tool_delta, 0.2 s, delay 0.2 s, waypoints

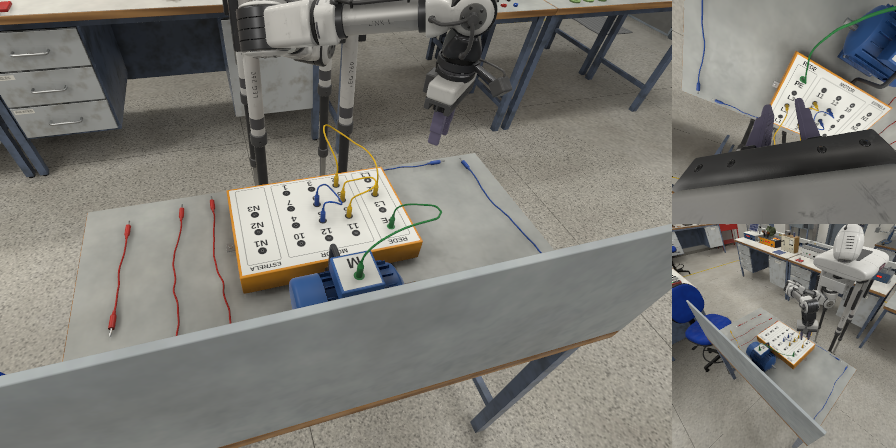R 219 439 640, 1 100 1, -56 1 -83, 30. Base. Camera 746, 4 74 67, 100 -5 0

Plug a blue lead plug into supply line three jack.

R513408544505464523500 B500500500
